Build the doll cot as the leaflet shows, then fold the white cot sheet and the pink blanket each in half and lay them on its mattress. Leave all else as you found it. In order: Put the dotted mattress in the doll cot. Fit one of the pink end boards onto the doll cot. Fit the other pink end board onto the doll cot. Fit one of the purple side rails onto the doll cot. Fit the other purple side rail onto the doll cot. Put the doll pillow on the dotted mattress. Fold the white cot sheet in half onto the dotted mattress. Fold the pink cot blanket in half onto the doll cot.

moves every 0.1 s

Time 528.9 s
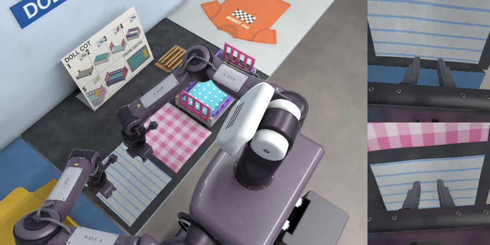C560 R462781373500600500578500437030e519675403 L431781337501600500577500437031e430668276

hold
hold
hold
R502500502 L501500499
hold
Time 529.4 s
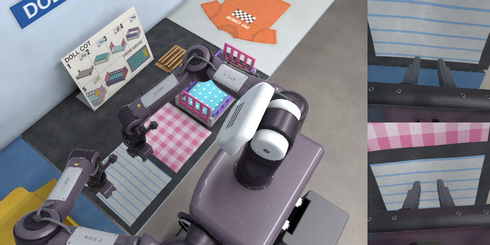C560 R462781373500600500578500437030e519675404 L431781337501600500577500437031e430668276

hold
hold
R500508500 L500507499
R500518501 L499517499
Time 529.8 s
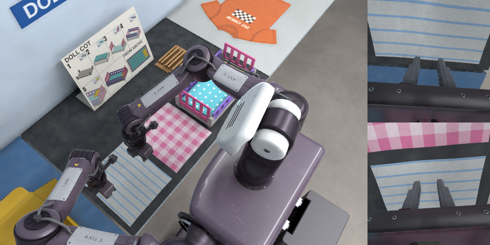C560 R462782374500600500578500437030e519676403 L431782337500600500577500437031e430669276

R499527502 L499527500e505514515
R499532502 L499532501e506518514
R500529501 L501527500
R501521500 L502519499
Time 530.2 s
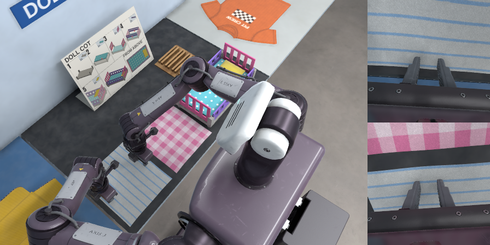C560 R461796375500600500578500437030e517683399 L430795337501600500577499437031e432676281

R501511500 L501510500
R502506500 L501506499
hold
hold
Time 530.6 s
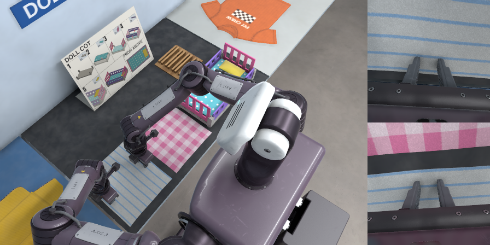C560 R461799375500600500578500437030e517685397 L430799337501600500577500437031e432678282

hold
hold
L501500500
L501501500
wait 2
R501501499500500500492 L501501500500500500490
R501501499500500500490 L500501499500500500490
R500501498500500500490 L500502498500500500490
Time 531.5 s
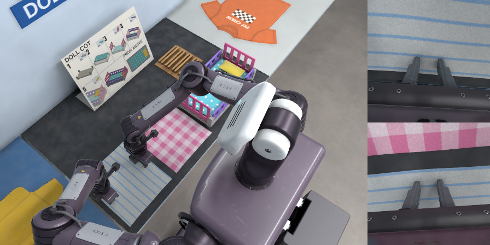C560 R461799375500600500578500437030e516685397 L430799337500600500577500437030e432678282

hold
R500501498 L500502498499500500490
R500501498499500500490 L499502497500500500490
R499501498499500500490 L500502497500500500494
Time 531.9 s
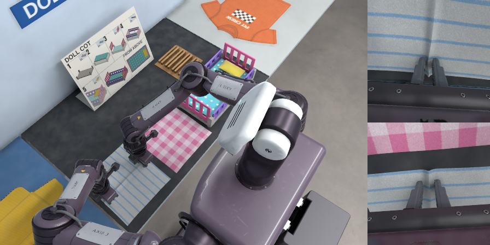C560 R461799374500600500578500437020e516685397 L430799337500600500577500437012e432679282

R499501497500500500490 L499502496500500500494
hold
R499501496500500501491 L499502496499500500495
R500501497499500501494
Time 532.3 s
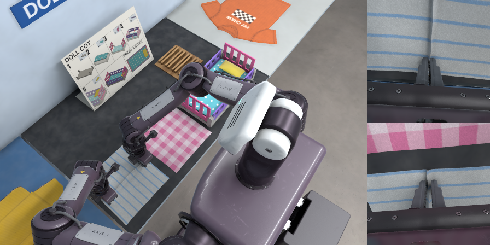C560 R460799374500600501578501437009e516685396 L430799337501600500577500436002e432678281

R500501498499500500500
hold
hold
hold
hold
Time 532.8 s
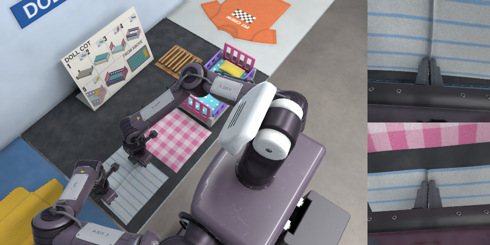C560 R460799373500600500578500437002e516685396 L430799337501600500577500436002e432678281

R500497499 L499497497
R500490499 L499491497
R501478499 L501479499
R502468500 L502468499
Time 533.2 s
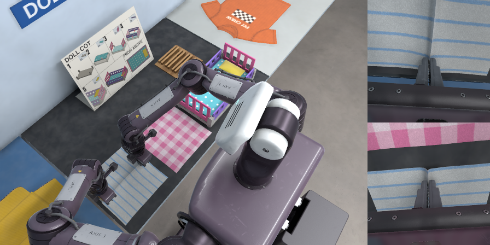C560 R460794373500600500578500437002e516683398 L429795336501600500577499437002e431676279

R502460500 L502459499e495476492
R502455500 L502455499e496473493
R502453500 L501453500500500500500e497473491
R502454501 L502454501
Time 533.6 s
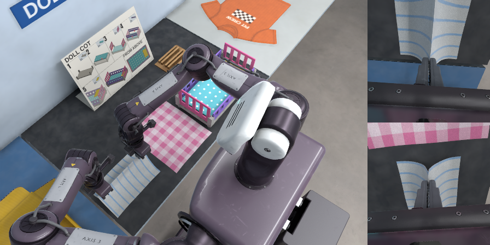C560 R460775373499600500578500437002e519671404 L429775336500600500577500436002e429664274

R507455503500499500500 L508455502500499500500
R514457507500498500500 L517456504499498500500
R524461514500496500500e521469516 L529460509499496500500
R533465519500494499500e527466517 L540465513500495500500e504484513
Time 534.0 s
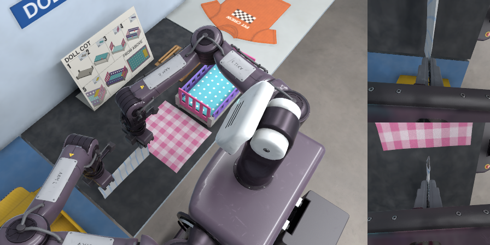C560 R465756377499600500580501440002e526659410 L436756338500600500579500439002e429655271

R536467520500494499500e531472517 L544467514500494500500
R536467520500494500500e535472515 L544466514499494500500e507481520
R535468520500494500500e537470512 L544467513499494499500e511475523
R535468519500494499500 L543468513500494499500e515469524
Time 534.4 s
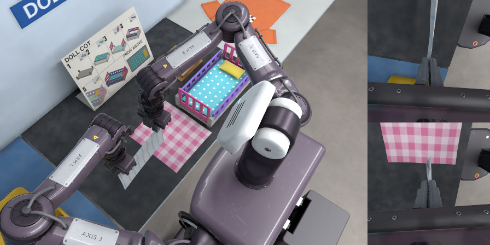C560 R481742386499600500585501447002e543645418 L455742344500600500585500447002e432645279

R535467518500494499500 L543467513500494500500e516473524
R535467519500494499500e542478504 L544467513500494500500e518475524
R534467519500494499500e542478501 L543467513500494500500e520474523
R534467518500494499500e542482498 L543467513500494499500e524472521
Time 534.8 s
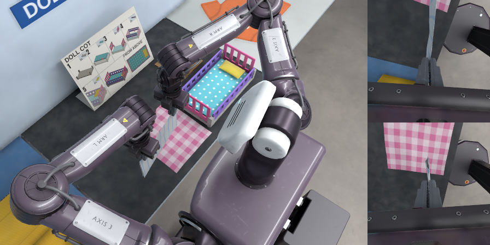C560 R496727394499600500590501456002e563636420 L474727351500600500589500455002e441633289

R534467518500494499500e543485496 L543467513500494499500e526473520
R532470517500494500500e540488494 L541470512500494500500e524481520
R523486512501495500500e525492494 L531486508500494500500e516493518
R513502507501496499500e509498498 L520503504500495499500
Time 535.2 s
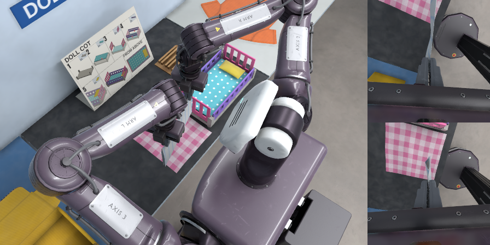C560 R510716402499600500593501464002e580631418 L492716356499600500593501463002e451624298

R503506503e500501500 L507506501
R499502500500499499500 L500503499
hold
L501499497
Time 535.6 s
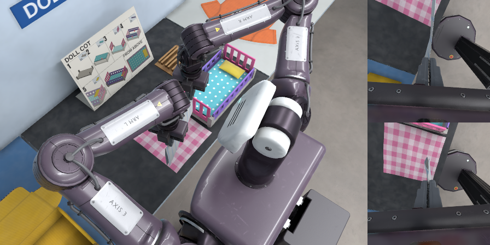C560 R510718403500600499594500466002e581632418 L493718357501600500594499465002e451625299

hold
hold
hold
R500500498 L499500497
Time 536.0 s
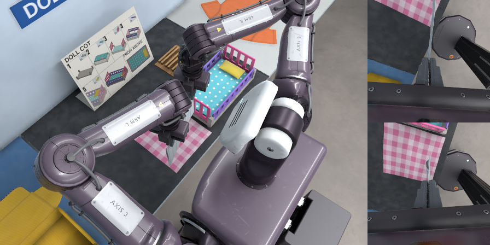C560 R511718403500600499594500466002e581632418 L494718357500600500594500465002e451625300

hold
R500499498
L501499498
hold
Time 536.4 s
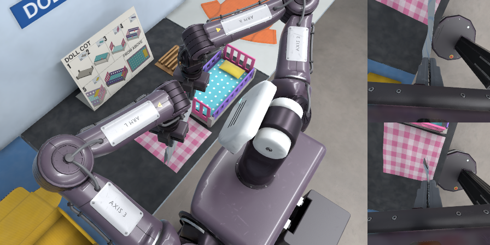C560 R511718403500600499594500466002e581632418 L494718357501600500594499465002e451625299

hold
hold
hold
hold
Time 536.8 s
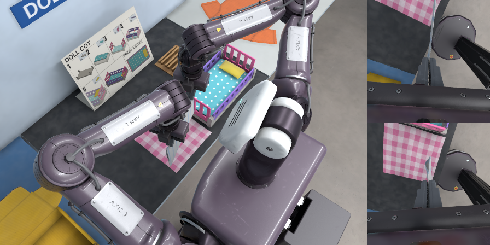C560 R511718403500600499594500466002e581632418 L494718357501600500594499465002e451625299

hold
hold
hold
hold
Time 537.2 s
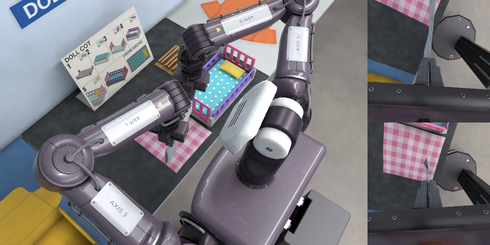C560 R511718403500600499594500466002e581632418 L494718357501600500594499465002e451625299

hold
hold
hold
hold
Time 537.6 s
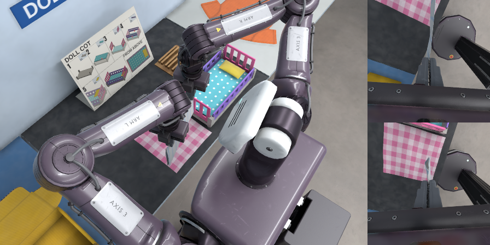C560 R511718403500600499594500466002e581632418 L494718357501600500594499465002e451625299

hold
hold
B502496496
B507487488
